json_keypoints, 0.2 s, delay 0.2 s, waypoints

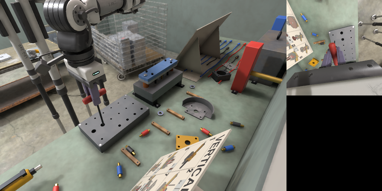R 654 -359 1053, 0 0 -100, -97 25 0, 16. Base. Camera 966 -596 1343, -41 67 -62, 87 48 -5
{"arm": {"points": [653.9, -359.3, 1173.4, 672.0, -363.5, 1053.4, 636.8, -354.4, 1053.3]}, "base": [0.0, 0.0, 0.000]}

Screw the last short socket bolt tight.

{"arm": {"points": [652.8, -373.2, 1134.5, 663.6, -376.1, 1014.6, 644.0, -371.1, 1014.4]}, "base": [0.6, 0.0, 0.000]}
